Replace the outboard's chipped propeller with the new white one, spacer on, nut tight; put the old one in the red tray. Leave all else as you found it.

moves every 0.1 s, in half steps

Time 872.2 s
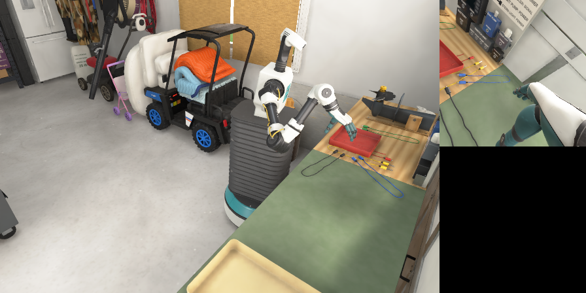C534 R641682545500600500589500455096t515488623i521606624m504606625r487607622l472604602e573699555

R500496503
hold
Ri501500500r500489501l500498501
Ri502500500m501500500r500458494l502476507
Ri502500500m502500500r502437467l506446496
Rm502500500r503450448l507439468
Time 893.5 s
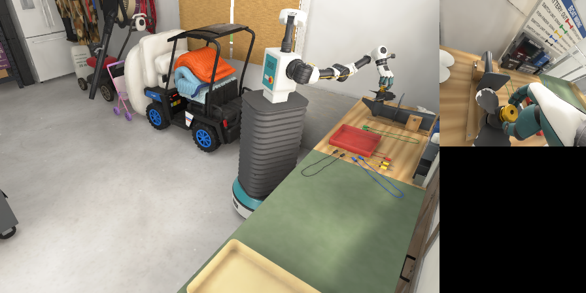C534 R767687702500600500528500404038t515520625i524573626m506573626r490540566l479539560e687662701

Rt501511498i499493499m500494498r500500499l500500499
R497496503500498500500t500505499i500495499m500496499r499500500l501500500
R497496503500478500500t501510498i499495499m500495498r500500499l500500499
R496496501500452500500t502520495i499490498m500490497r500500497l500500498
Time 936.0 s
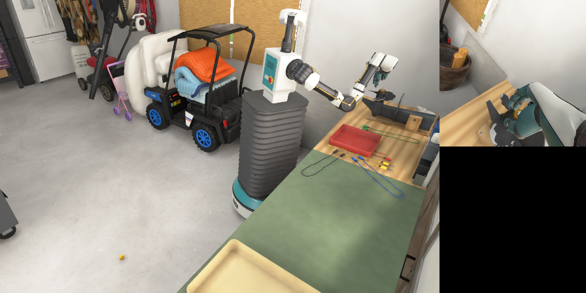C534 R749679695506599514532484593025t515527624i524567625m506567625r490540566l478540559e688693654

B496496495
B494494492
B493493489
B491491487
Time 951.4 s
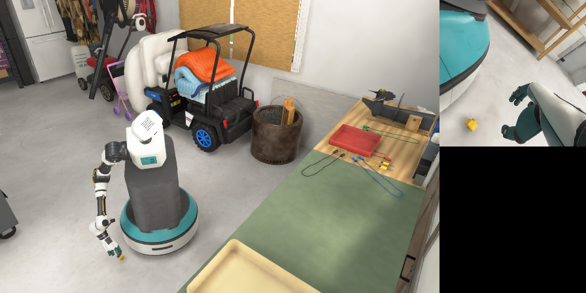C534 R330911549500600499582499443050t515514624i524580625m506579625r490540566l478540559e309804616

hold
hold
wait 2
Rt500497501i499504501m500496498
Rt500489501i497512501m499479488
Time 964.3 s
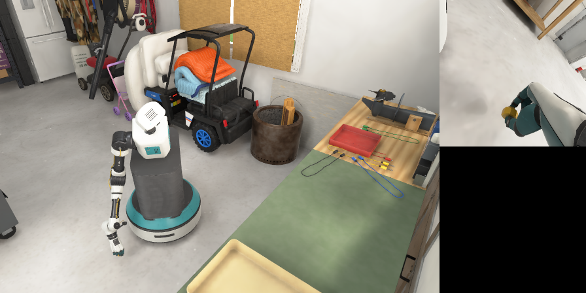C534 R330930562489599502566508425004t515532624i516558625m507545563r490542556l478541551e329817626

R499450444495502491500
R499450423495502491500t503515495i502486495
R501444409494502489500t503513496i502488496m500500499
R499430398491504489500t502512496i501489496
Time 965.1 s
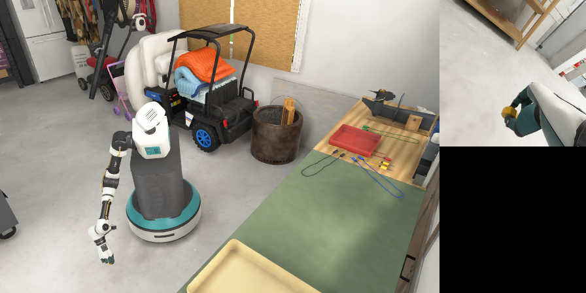C534 R330904527504600493563492422004t516532624i516558625m507545562r490543556l478541551e321815614

R503384389491500486500
R502374395491500486500
R502366398493500488500
R504360407493498488500
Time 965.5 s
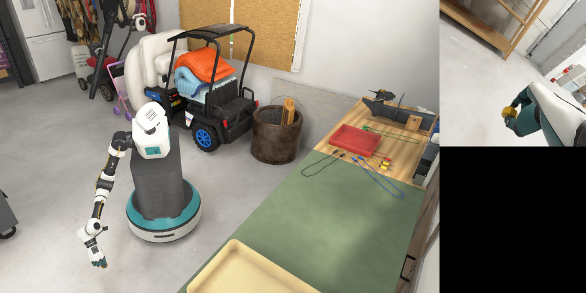C534 R331881506513598488561483423004t516532624i516558625m507545562r490543556l478541551e316811604

R506358412494498489500
R505356424492498491500
R506354431494498492500
R504352442494498492500
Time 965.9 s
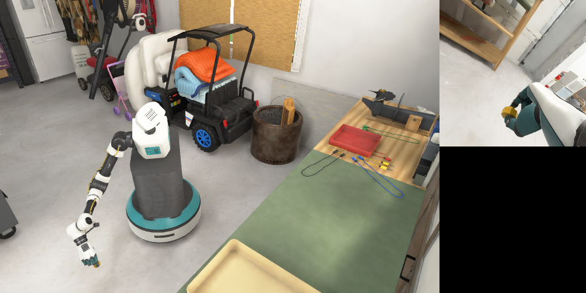C534 R332854490519597484561475425004t516532624i516558625m507545562r490543556l478541551e310806594

R506350451496496493500
R504354461498496494500
R506352467
R504358476497498497500
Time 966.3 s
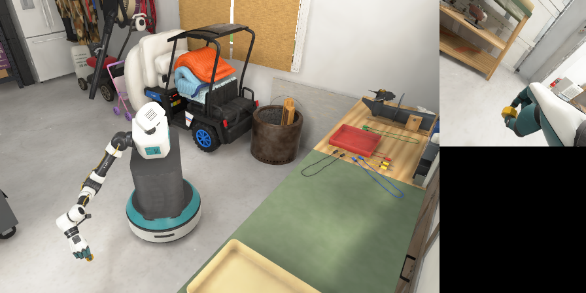C534 R333826481523596483562472427004t516532624i516558625m507545562r490543556l478541551e305798585

R504358486
R503362495497498500500
R503364500
R502368509498500501500
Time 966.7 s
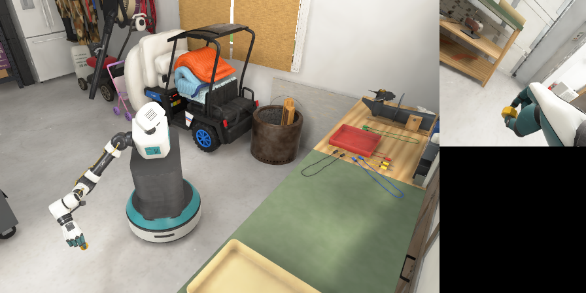C534 R333800479524595481562470428004t516532624i516558625m507545562r490543556l478541551e300790579

R501372514500502503500
R501378520499502506500
R500382526499502506500
R498390530499504506500
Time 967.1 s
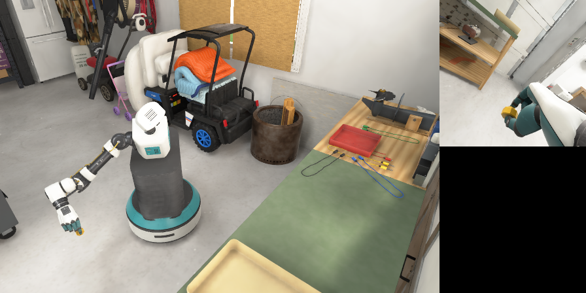C534 R333780481521596481562471427004t516532624i516558625m507545562r490543556l478541551e295781574

R498400533499504506500
R497422528499504506500
R498442523
R501466514501502502500
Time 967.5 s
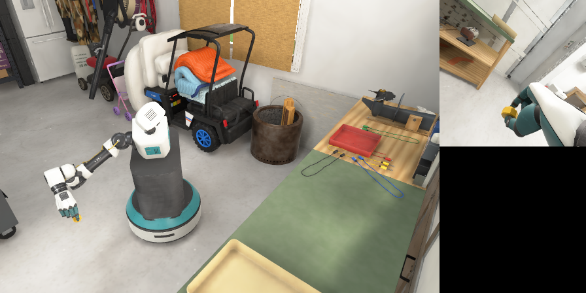C534 R333763487517596480561473426004t516532624i516558625m507545562r490543556l478541551e292773572

hold
hold
hold
R500496503
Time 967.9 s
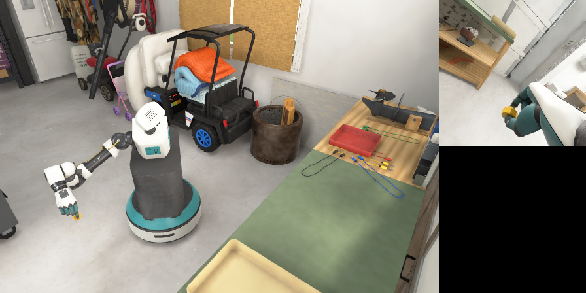C534 R333760488517597480561474425004t516532624i516558625m507545562r490543556l478541551e292773571

hold
hold
R501494502
R501486502498500501500t500512496i502490497e506496498
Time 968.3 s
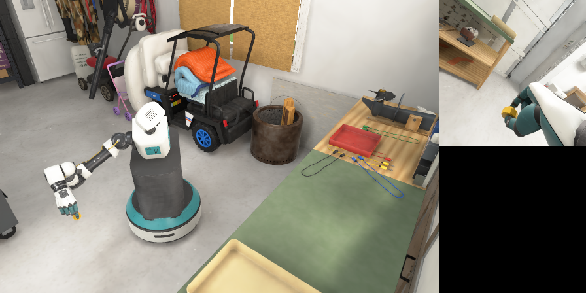C534 R332760488517597480561474425004t516532624i516558625m507545562r490543556l478541551e292773572

R503474503e510486500
R501462504497500500500e513474503
R501456504e517468502
R500452503e521462501
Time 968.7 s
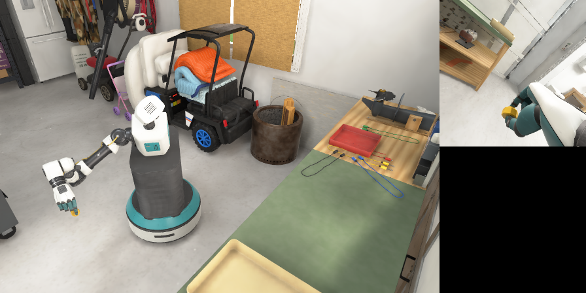C534 R332754488517596479561473425004t515533623i516559625m507545562r490543556l478541551e294768572

R501444502e527456499
R503436503498500501500e529450497
R503438503e529450497
R503444503e525452503
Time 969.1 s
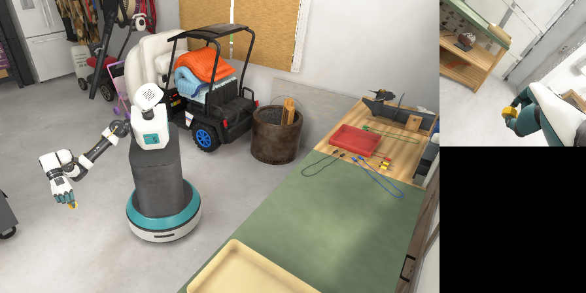C534 R332741488517596478561472426004t515533623i516559625m507545562r490543556l478541551e298758571

R501448502e524450504
R500448503e522448505
R501448502e522448505
R501450502e521448506
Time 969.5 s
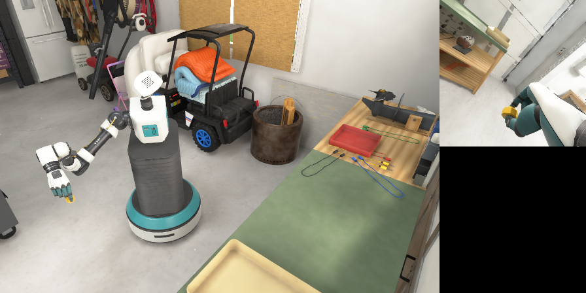C534 R332732488517596478561473426004t515533623i516559625m507545562r490543556l478541551e303748572

R501448502e522446505
R501450502t502511497i501489496e519446508
R501450502e519446508
R503448503e518446506
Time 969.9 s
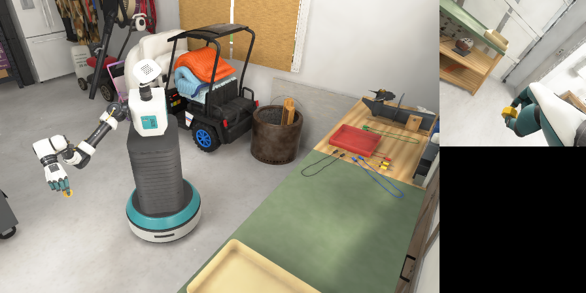C534 R332722488517596478561473426004t515532624i516558625m507545562r490543556l478541551e306738574

R503450503e517446505
R503452503e515448506
R501456502e515448506
R501452502e514446504
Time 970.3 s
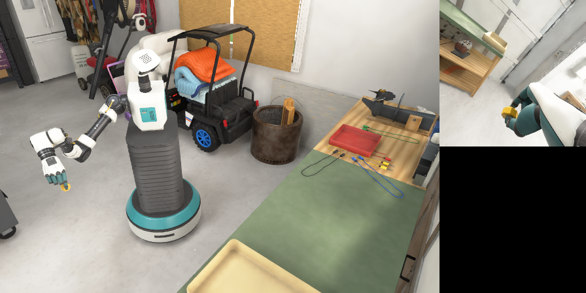C534 R332715488517596478561473426004t515532624i516558625m507545562r490543556l478541551e310728575

R501452502e514446504
R503452503e512448506
R501456502e512448506
R501454502e512446506
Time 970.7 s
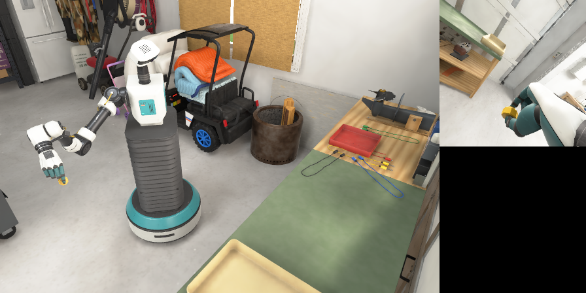C534 R332706488517596478561473426004t515532624i516558625m507545562r490543556l478541551e312718576

R501454502e512446506
R501450502e511444504
R503452503e511446504
R504452502e511444504
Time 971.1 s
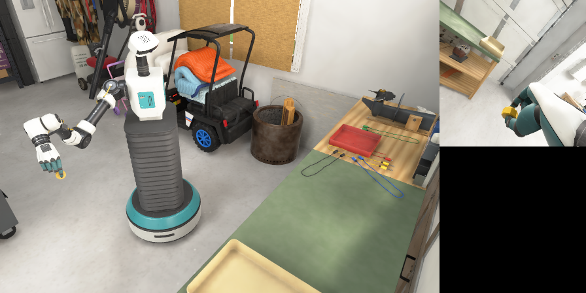C534 R332697488517596478561473426004t515532624i516558625m507545562r490543556l478541551e314707577

R503454503e511444504
R501452502501500502500e510442502
R501452502e508444504
R503450500t502512496e508444504
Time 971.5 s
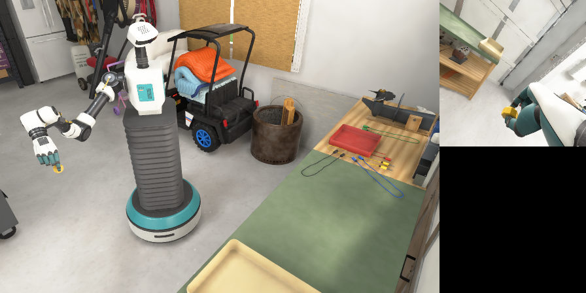C534 R332688488516596479561474425004t515532624i516558625m507545562r490543556l478541551e316697578

R501454502e507446505
R503460503e504450507
R503468503e504456507
R503476503e502468506
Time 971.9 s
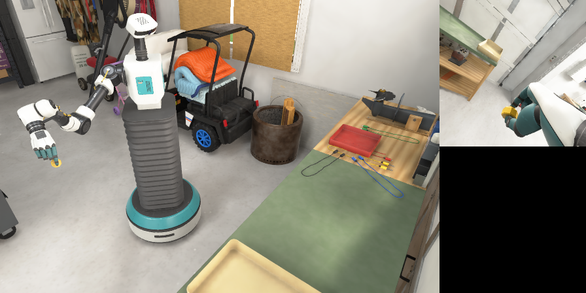C534 R332681488516596479561474425004t515532623i516558625m507545562r490543556l478541551e318687579

R501486502502500499500
hold
hold
hold
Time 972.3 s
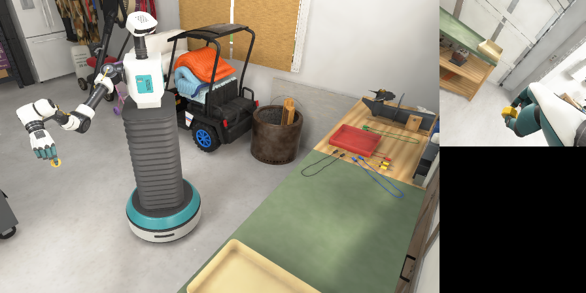C534 R332681488517597480561474425004t515532623i516558625m507545562r490543556l478541551e318685579

hold
hold
R503494503
B501502502
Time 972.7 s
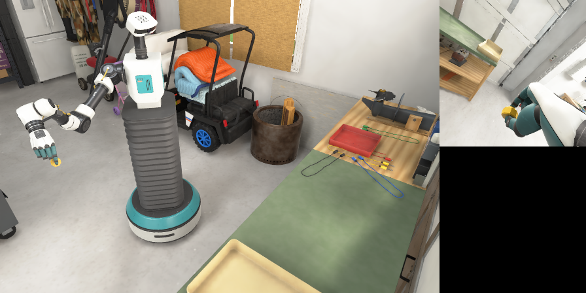C534 R332681488517597480561474425004t516532623i516558625m507545562r490543556l478541551e318685579

B503505506
B506510511
B508515517
B511521522
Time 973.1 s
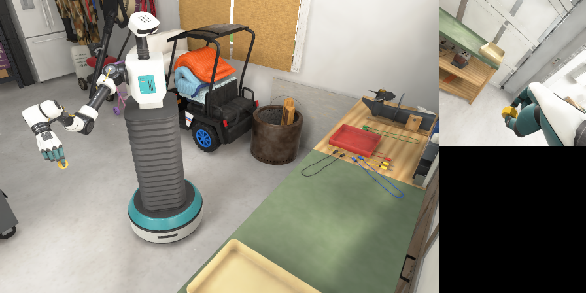C534 R344681484518596481564474428004t516533623i516558625m507545562r490543556l478541551e325685575

B513526527
B515530532
B517534537
B519537541
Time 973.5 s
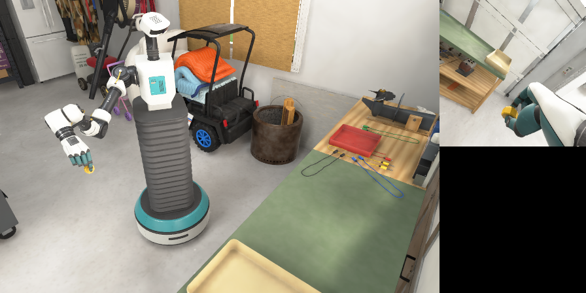C534 R376681476519597482571474434004t516533623i516558625m507545562r490543556l478541551e346685566

B522542545
B523546550
B524550553
B526554557
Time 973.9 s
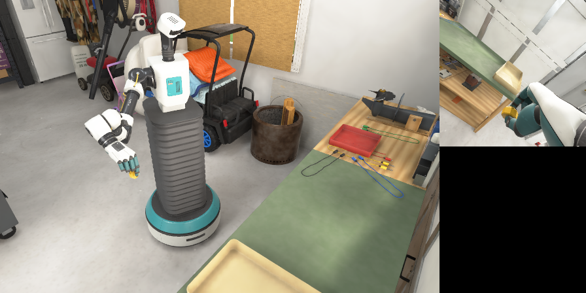C534 R424681469522597486580474445004t516533623i516558625m507545562r490543556l478541551e380685554

B527556560
B528558563
B529562567
B530564568
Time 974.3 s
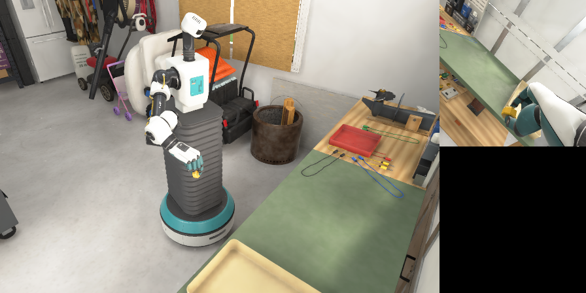C534 R478681470524597489587474459004t516533623i516558625m507545562r490543556l478541551e426685547

B531566570
B532568572
B532568573
B533569574
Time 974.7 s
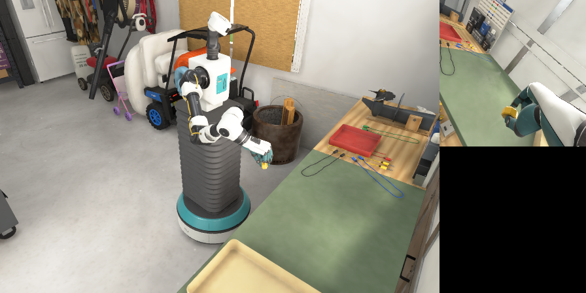C534 R554681488526597495595474481004t516533623i516558625m507545562r490543556l478541551e478685549

B533570575
B532570574
B532569574
B532569574
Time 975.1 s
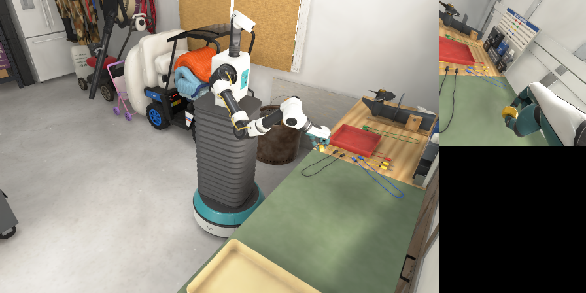C534 R619681520526597501597474502004t516533623i516558625m507545562r490543556l478541551e532685562

B532568572
B531567571
B530564569
B529562566
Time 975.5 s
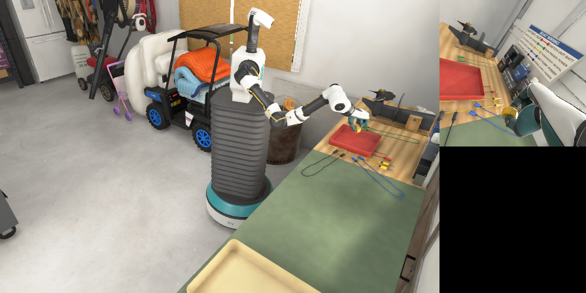C534 R673681563525597506594474522004t516533623i516558625m507545562r490543556l478541551e579685586

B529560564
B528557561
B526554559
B525551555
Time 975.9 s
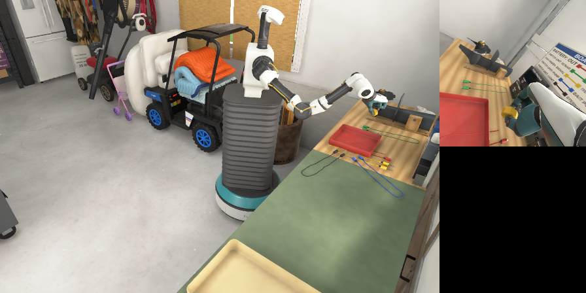C534 R711681607524597511589474538004t516533623i516558625m507545562r490543556l478541551e615685615

B523547550
B522544547
B519539542
B518536538
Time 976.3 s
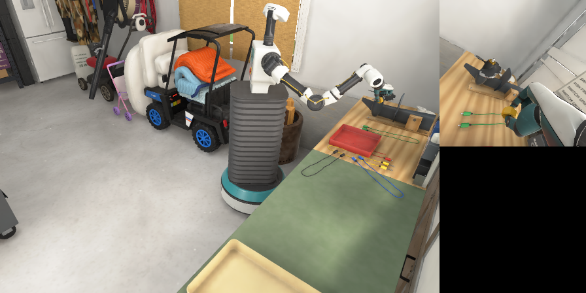C534 R734681645522597514583474550004t516533623i516558625m507545562r490543556l478541551e639685640

B516532534
B514526529
B511521524
B509517519
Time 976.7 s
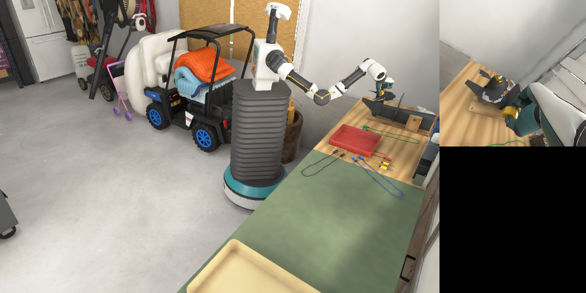C534 R745681669521597515579474556004t516533623i516558625m507545562r490543556l478541551e652685658

B507513514
B504508508
hold
hold
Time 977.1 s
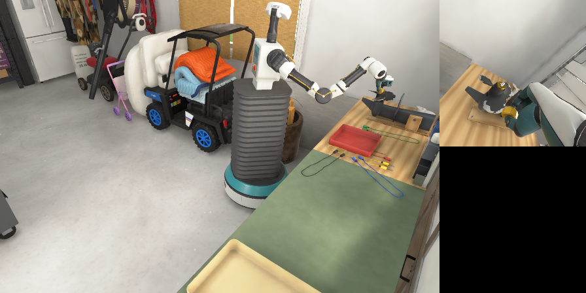C534 R748681676521597516577474558004t516533623i516558625m507545562r490543556l478541551e656685664

hold
hold
hold
hold
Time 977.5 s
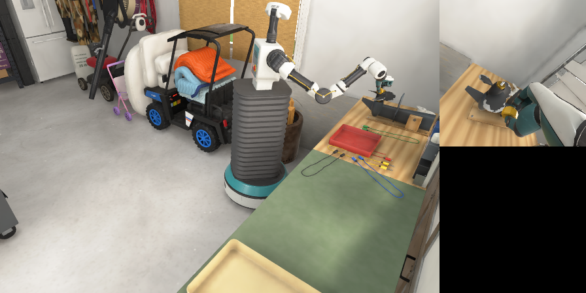C534 R748681675521597516577474558004t516533623i516558625m507545562r490543556l478541551e656685665

hold
hold
hold
Rt501512496
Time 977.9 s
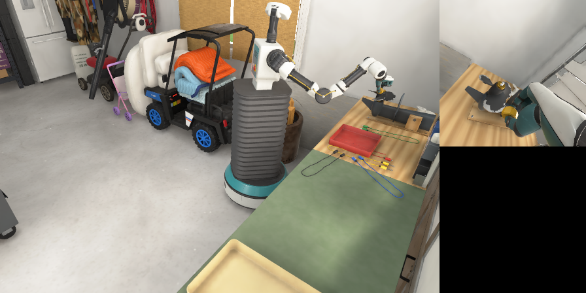C534 R748681675521597516577474558004t516533623i516558625m507545562r490543556l478541551e656685665

hold
R493502504
R470522511500494497500
R447546517499490496500
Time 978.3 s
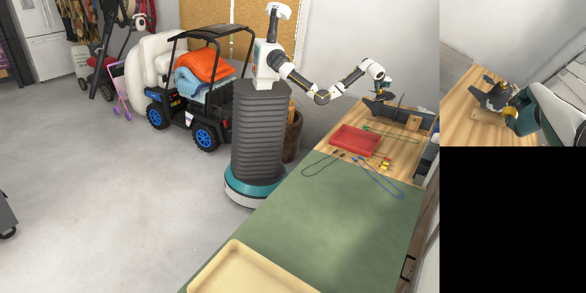C534 R746682676521596516577473559004t515533623i516559625m507545562r490543556l478541551e654687664

R431570523497486497500
R429582524494484499500t501515495i502486495
R435592525490482503500t501518494i503483494
R442596524485482507500t502521492i504480492
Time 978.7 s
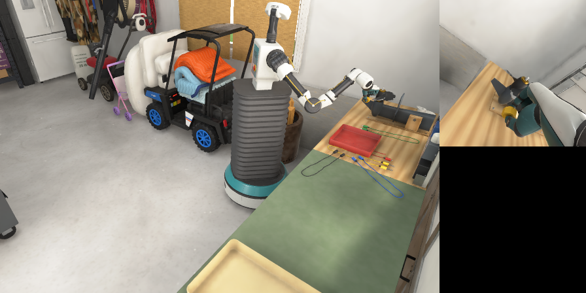C534 R732700680520597514569476568004t515533623i516558625m507545562r490543556l478541551e641698657

R451600522483484511500t503524491i504478491
R455602521480484514500t503521492i502481492
R458602519480484514500t502513496i498489496l500501499
R464596516480486511500t503512497i500490497
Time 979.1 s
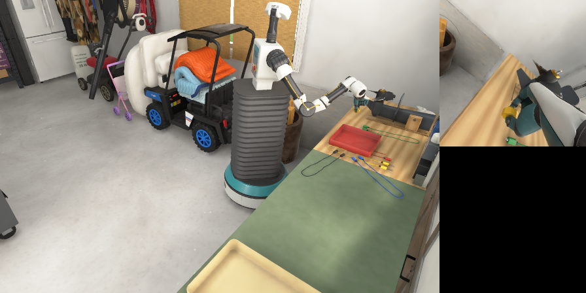C534 R724721683510599503563491577004t514533623i516558625m507545562r490543556l478542551e634707662

R473580511485490510500
R482564510489494506500
R489546506t502512496
R494534502498498501500i502488496
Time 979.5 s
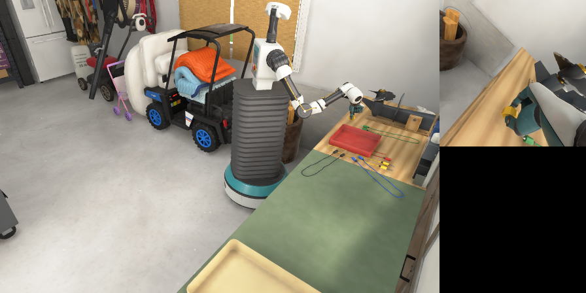C534 R720733685507600497560498580004t515533624i516559625m507545562r490543556l478542550e631712668

R497526500
R498522501t501508497i501492497
R497514503t500502499i500498499
Rt500499500i500502500
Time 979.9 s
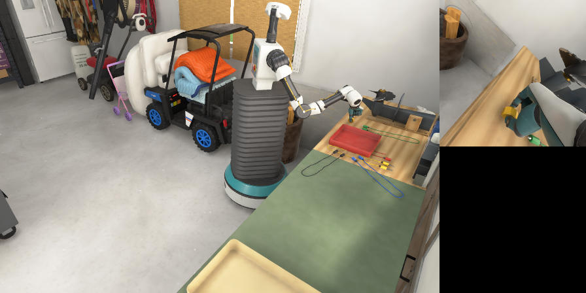C534 R720738684507600497560498580005t515532623i516559625m507545562r490543556l478542550e630713669

R498496501t500497500i499504500
Rt500495500i499507500m500500501
Rt500483501i499518500m500500502r500499502l500499501
Rt500486501i500515500m500499507r500498506l500499504
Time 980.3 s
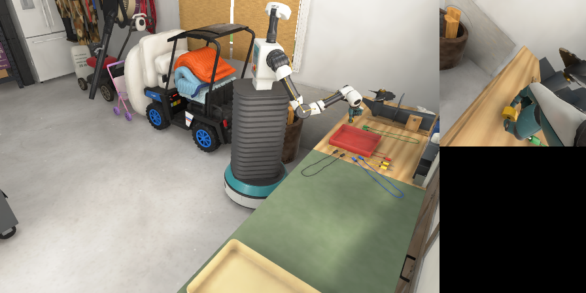C534 R720738684507600497560498580022t515521624i515573625m507545564r490543557l478542551e630713669

Rt500491500i500509500r500498504l501498507
Rt500498500m500500506r500498507l501498506
Rm499500506l500499502
Rr500499505l500500502
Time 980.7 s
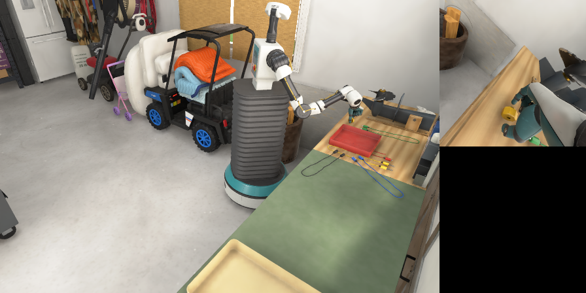C534 R720737684507600497560498580029t515516624i515577625m506544572r490540564l478540557e630713668

Rl500500502
Rm500500501
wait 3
R497496503
hold
hold
R497494503500502500500t500499500i500501500
R496482498506512501500t500496500i500504500
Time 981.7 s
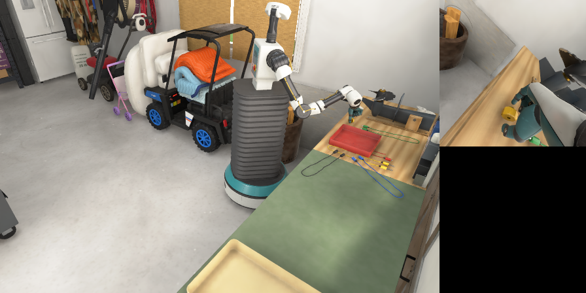C534 R720737685507600497560498580029t515516624i515577625m506544574r490540566l478540559e629713668

R496470495515524503500
R497466490529546504500
R495472491542566507500
R495482491550578508500
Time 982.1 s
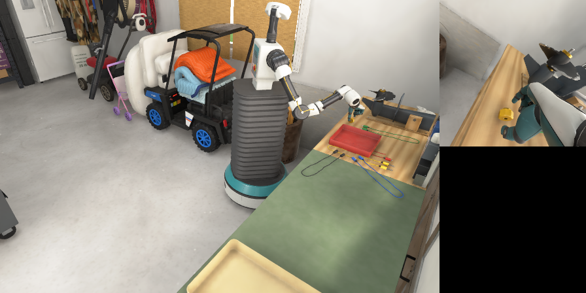C534 R720733684505599509575490565035t515513624i515581625m506544574r490540566l478540559e624712661

R495488494553580508500
R495496494552580510500
R495500497552580510500
R493506498550580508500
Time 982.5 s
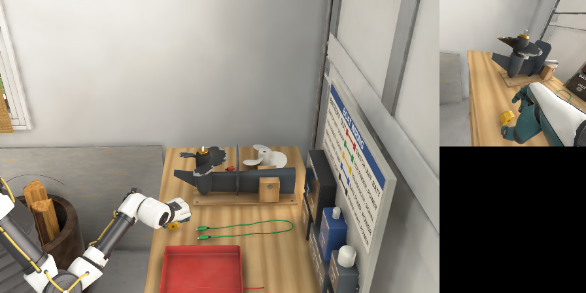C532 R459753540485592537567482572035t515512624i515581625m506544574r490540566l478540559e393736451

R496510494534580538500t500502500i500499500
R494518494534578538500t500501500
R494522496530572536500t500501500
R494528498522550526500t501507500i501493500m500500499r500500499
